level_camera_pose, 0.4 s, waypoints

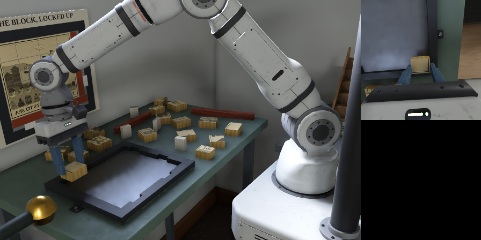R -278 402 747, 7 100 -5, -56 0 -83, 47. Base. Camera 461, -1 37 93, 100 4 0
R431601437507600495444500417047 B500500500

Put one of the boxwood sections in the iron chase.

R429606437507600495444500417038
